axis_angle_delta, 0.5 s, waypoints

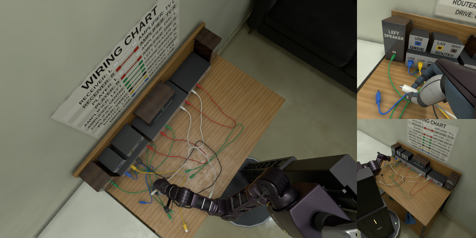R 464 -406 120, 50 2 -87, 5 -100 0, 3, tips 14 28 105, 13 49 106, 5 38 54, -9 36 47, -18 35 43. Base. Camera 323 -395 1240, -14 -20 -97, -79 61 0

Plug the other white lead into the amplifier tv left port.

position: -4.5 -3.6 -0.6; rotation: 0.01 -0.01 -1.00 15.0; gripper: 0.0; thumb: 0.1 0.9 -0.2; index: 0.1 -0.9 -0.3; middle: 0.0 0.0 0.0; ring: 0.0 0.0 0.0; little: 0.0 0.0 0.0
base: 0.0 0.0 0.0
